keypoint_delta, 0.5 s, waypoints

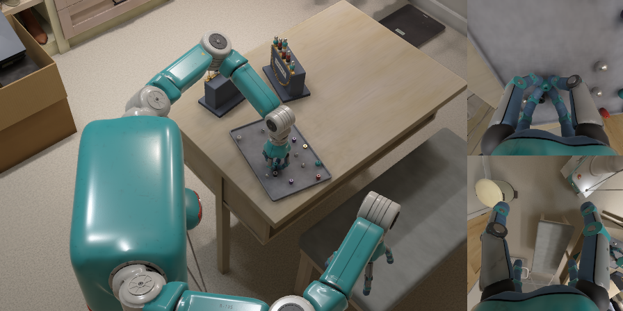R 303 1213 640, 0 100 0, -8 0 100, 126, tips 0 -73 123, 72 0 123, 0 72 123, -72 0 123. L 148 1493 1137, 0 100 -1, 55 1 83, 14, tips 0 15 123, 14 0 123, 0 -12 123, -14 0 123. Base. Camera 1514, 1 79 62, 100 -1 0

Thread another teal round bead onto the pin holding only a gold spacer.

R500500500500500500500500500t500500500m500500500r500500500 L485437519492501490510501511t500491495i487500494m500513493r513500493 B500500500
